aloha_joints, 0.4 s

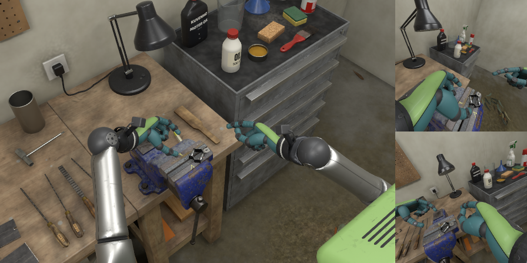R joints 35 31 -30 125 26 -74 95, 561 -79 262, 35 74 -57, 90 -43 -1, 0, tips 33 78 95, 29 110 122, 6 40 64, -10 37 59, -22 37 55. L joints 61 18 -30 64 84 -79 10, 655 52 255, -38 -63 -68, -85 52 0, 39, tips 15 -10 124, 15 -85 125, 6 -43 74, -10 -40 66, -21 -40 59. Camera 18 311 1129, 57 -29 -77, -47 -88 -1
[1.065, 0.317, -0.523, 1.126, 1.473, -1.379, 0.183, 0.41, 0.015, -0.010, 0.124, 0.015, -0.085, 0.125, 0.006, -0.043, 0.074, -0.010, -0.040, 0.066, -0.021, -0.040, 0.059, 0.612, 0.544, -0.528, 2.185, 0.454, -1.300, 1.656, 0.00, 0.033, 0.078, 0.095, 0.029, 0.110, 0.122, 0.006, 0.040, 0.064, -0.010, 0.037, 0.059, -0.022, 0.037, 0.055]

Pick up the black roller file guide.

[1.019, 0.311, -0.533, 1.179, 1.452, -1.347, 0.206, 0.26, 0.016, -0.023, 0.123, 0.016, -0.072, 0.125, 0.006, -0.043, 0.073, -0.010, -0.040, 0.065, -0.021, -0.040, 0.059, 0.613, 0.544, -0.528, 2.185, 0.454, -1.300, 1.656, 0.00, 0.033, 0.078, 0.095, 0.029, 0.110, 0.122, 0.005, 0.040, 0.064, -0.010, 0.037, 0.058, -0.022, 0.037, 0.055]
